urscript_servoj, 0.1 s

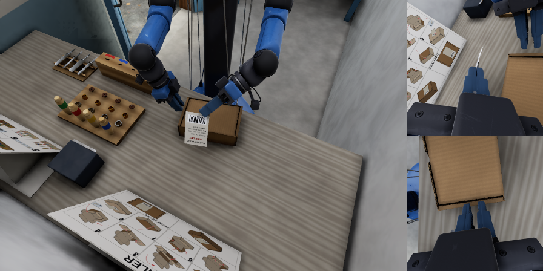R joints 3 4 97 22 -99 -79, 472 -151 116, 4 37 -93, 99 -17 -2, 12. L joints -15 6 92 47 -60 -106, 551 -54 191, 40 -76 -51, -76 4 -64, 0. Torso joints 791. Base. Camera 982 -39 770, -51 -3 -86, -3 100 -1
servoj([0.0481, 0.0764, 1.6928, 0.3870, -1.7290, -1.3733]) # right
rq_move(222) # right
servoj([-0.2577, 0.1113, 1.5984, 0.8204, -1.0468, -1.8576]) # left
rq_move(255) # left
set_torso([0.791])
set_base([0.000, 0.000, 0.0000])

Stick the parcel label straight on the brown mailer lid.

servoj([0.0363, 0.1347, 1.6221, 0.3851, -1.7133, -1.3719]) # right
servoj([-0.2478, 0.0368, 1.6978, 0.8144, -1.0849, -1.8083]) # left
